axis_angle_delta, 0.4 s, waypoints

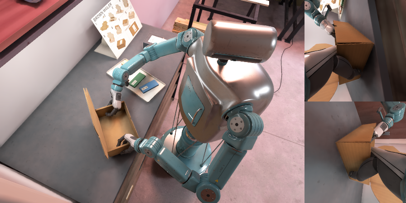R 548 -132 29, 66 6 -75, -11 99 -2, 11, tips 14 32 124, 21 58 124, 4 58 124. L 516 99 22, 64 13 -75, -17 99 2, 3, tips 15 -33 124, 21 -51 125, 3 -52 124. Base. Camera 499 443 957, -19 -52 -83, -96 26 5

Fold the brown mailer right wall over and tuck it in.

right position: -0.3 -0.1 0.4; rotation: 0.25 0.93 0.28 5.2; gripper: 1.5; thumb: 0.1 0.0 0.0; index: 0.0 0.4 0.1; middle: 0.0 0.5 0.1
left position: 0.0 0.1 -0.2; rotation: -0.06 -0.78 -0.62 0.5; gripper: 0.0; thumb: 0.4 -3.2 -1.5; index: -0.2 2.2 -1.2; middle: 0.1 0.9 -0.5
base: 0.0 0.0 0.0
